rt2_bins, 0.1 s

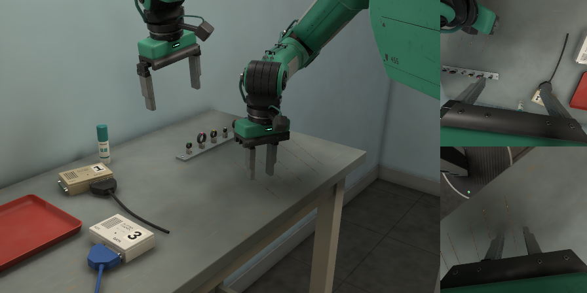R 297 -268 33, 1 1 -100, 98 20 1, 38. L 476 -306 214, -10 -14 -99, 86 49 -16, 110. Camera 631 625 499, -24 -89 -39, -97 26 1

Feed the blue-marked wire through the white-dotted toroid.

0 128 128 128 128 128 128 166 128 128 128 128 127 127 0
